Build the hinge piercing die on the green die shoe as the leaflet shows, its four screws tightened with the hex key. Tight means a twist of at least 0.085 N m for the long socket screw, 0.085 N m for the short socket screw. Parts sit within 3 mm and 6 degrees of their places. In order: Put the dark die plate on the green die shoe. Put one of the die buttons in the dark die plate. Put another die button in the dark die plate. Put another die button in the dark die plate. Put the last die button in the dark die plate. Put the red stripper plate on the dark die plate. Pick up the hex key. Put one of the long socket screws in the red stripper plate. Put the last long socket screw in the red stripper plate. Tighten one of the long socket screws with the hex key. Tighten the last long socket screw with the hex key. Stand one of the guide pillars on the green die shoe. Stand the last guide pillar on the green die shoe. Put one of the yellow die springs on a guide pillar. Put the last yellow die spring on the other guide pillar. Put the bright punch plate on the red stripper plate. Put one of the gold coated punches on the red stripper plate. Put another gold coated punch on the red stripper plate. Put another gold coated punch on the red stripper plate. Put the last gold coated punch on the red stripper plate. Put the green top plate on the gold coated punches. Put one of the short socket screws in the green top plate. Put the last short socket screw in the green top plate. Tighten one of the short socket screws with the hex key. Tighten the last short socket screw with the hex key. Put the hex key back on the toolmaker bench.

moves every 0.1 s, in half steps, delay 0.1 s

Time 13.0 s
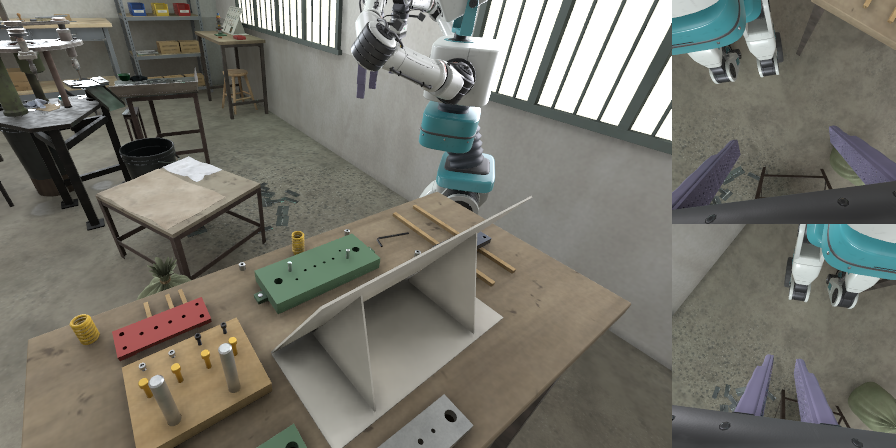C535 R560575638500600500465500406030e611518692 L526575549500600500465500406128e522530478

R498500498 B536501543
B541502549
B546503555
R498500498 B550503561
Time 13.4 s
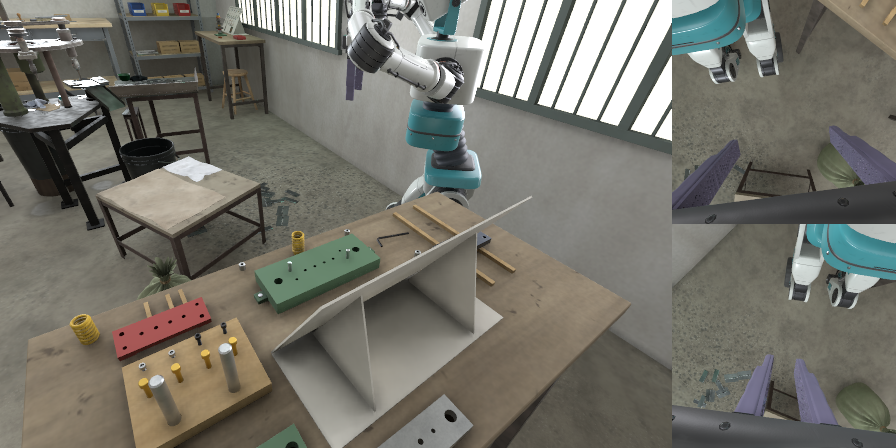C535 R536575634500600500477500403030e580518694 L515575542500600500477500403128e519531470

B554503566
B557503570
B560504573
B563505576
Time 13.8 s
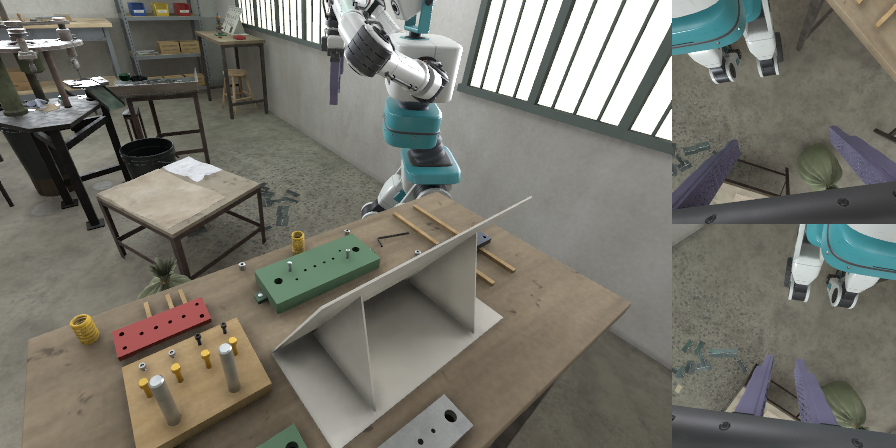C535 R501575623500600500497500400030e532518690 L499575528500600500497500400128e517531459

B566505579
B567505581
B567505582
L502500498 B568505583
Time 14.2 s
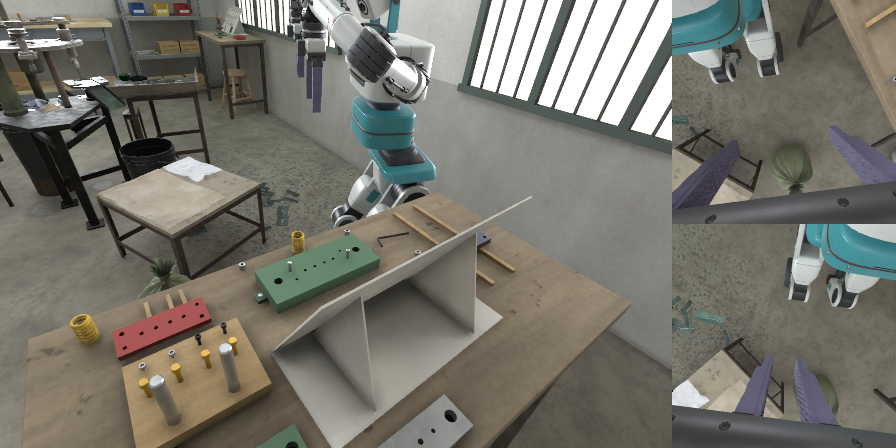C535 R463575600501600500521500402030e477518673 L483575507500600500521500402128e518531444

B568505583
B567505581
B565505579
B564505578
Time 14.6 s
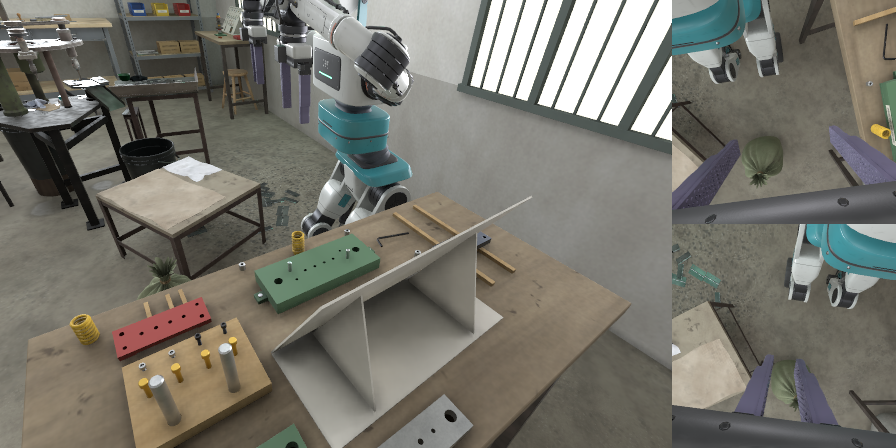C535 R430575567501600500545500411030e426518641 L473575482500600500545500411128e523531430

B561505575
B558504571
B555503566
B551503562
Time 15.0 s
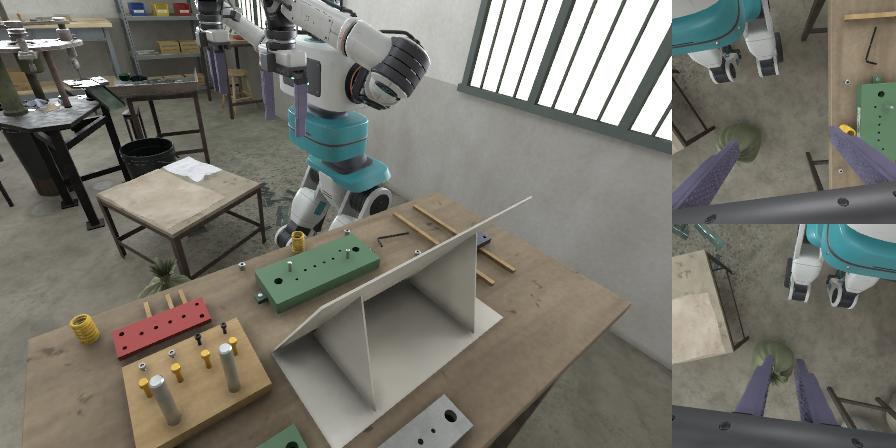C535 R411575534501600500562500422030e387518601 L470575460500600500562500422128e530531418

B546502557
B542502551
B537501544
B531501538
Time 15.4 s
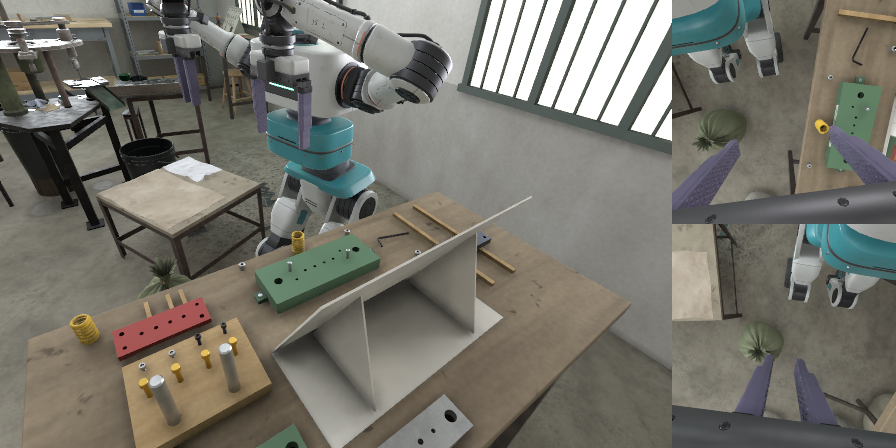C535 R398575499500600500577500436030e364518565 L471575438500600500577500436128e537531410

R500500502 B525501531
L500500502 B520501524
B514500516
R498500502 L498500500 B507500509
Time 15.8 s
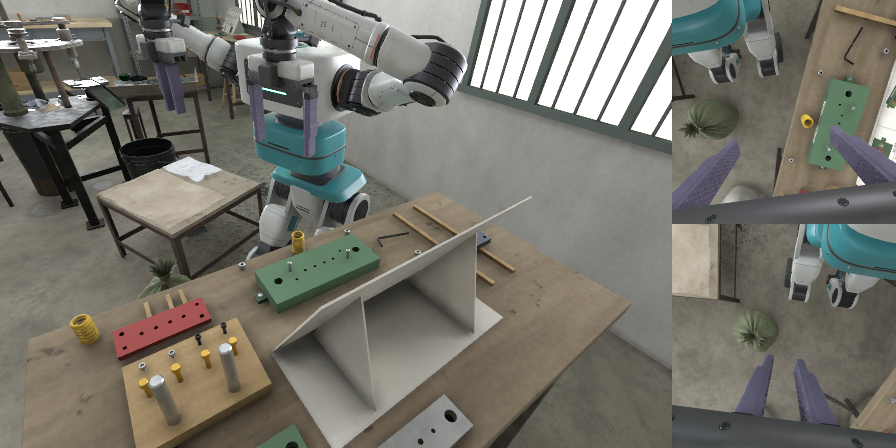C535 R395575483500600500582500443030e354518544 L473575429500600500582500443128e542531407

L498498502
hold
hold
hold
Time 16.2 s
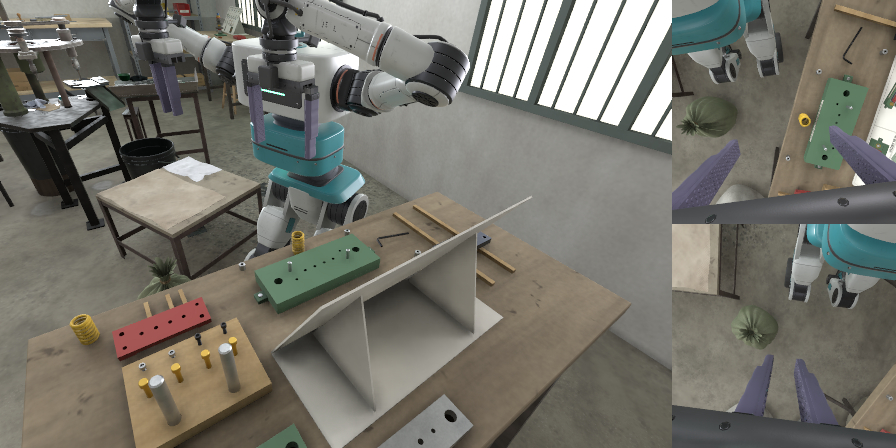C535 R394575479500600500584500445030e353519541 L474575426500600500584500445128e542530406

hold
B509500507
B523500519
B537501530
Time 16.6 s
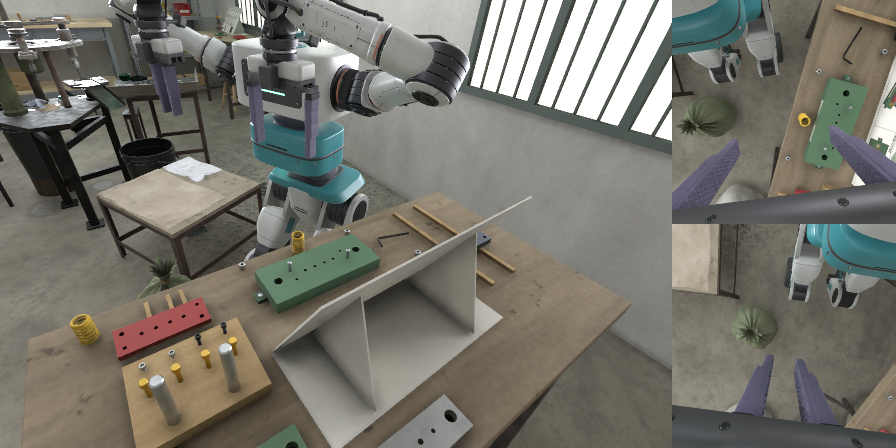C535 R394575478500600500584500446030e352519539 L474574426500600500584500446128e542530406

B541501534
B536501529
B521501518
B507500508
